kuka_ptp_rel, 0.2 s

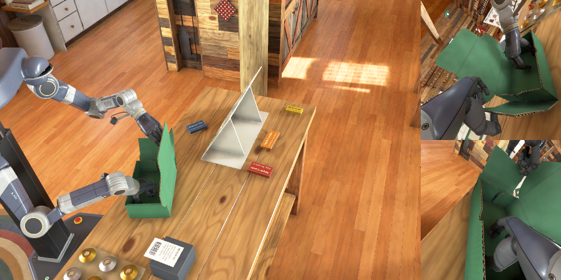R joints 23 43 -53 72 58 -72 -45, 537 -48 17, 1 -1 -100, 34 94 -1, 45, tips 16 15 124, 24 77 124, 6 74 125, -10 41 64, -21 40 58. L joints 52 39 -61 102 48 -64 -31, 551 157 131, 38 0 -93, -61 75 -25, 26, tips 16 -18 107, 17 -75 108, 6 -43 75, -10 -40 66, -22 -39 59. Torso joints 565. Base. Camera 1070 -939 1169, -19 73 -66, 98 18 -9

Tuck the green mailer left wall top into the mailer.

R: PTP_REL {A1 0.00, A2 0.02, A3 0.04, A4 -0.15, A5 0.09, A6 0.03, A7 -0.14}
R: GRIP(43.4)
L: PTP_REL {A1 5.60, A2 -0.21, A3 1.29, A4 0.12, A5 5.37, A6 -1.55, A7 -7.24}
L: GRIP(25.3)
